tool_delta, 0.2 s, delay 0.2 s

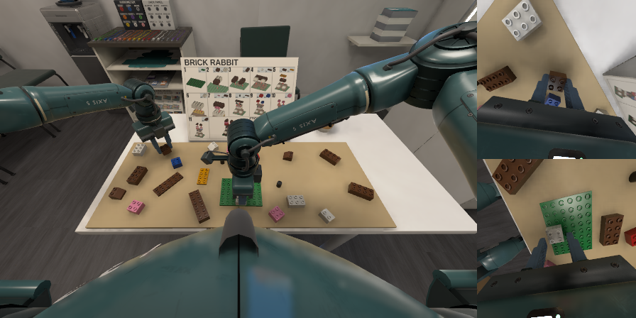R 11 432 246, 1 100 0, 1 0 100, 40. L -269 440 438, -1 100 0, 75 1 66, 31. Base. Head 0 49. Camera 1216, 0 75 66, 100 0 0

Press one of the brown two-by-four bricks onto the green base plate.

R432535471501500482532 L423528478500500522469 E500500
